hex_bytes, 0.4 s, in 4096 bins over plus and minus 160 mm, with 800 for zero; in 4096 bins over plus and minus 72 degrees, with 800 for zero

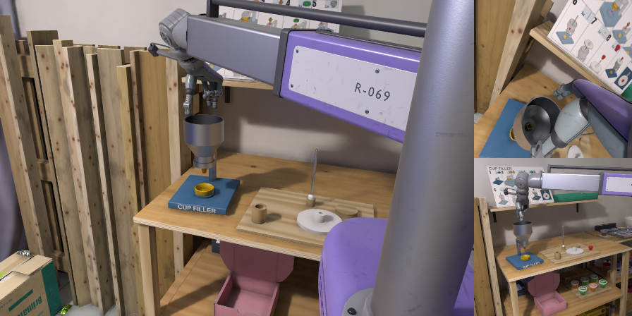R -90 218 943, 0 100 1, 48 0 88, 93, tips 17 -10 122, 23 104 119, 6 105 123, -9 32 80, -19 33 72. Camera 1300, 1 36 93, 100 -3 0

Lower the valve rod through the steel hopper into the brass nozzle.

7118707D88007FE82E3CE7FD8A08018016868358007798017FE7FC7F4800800800
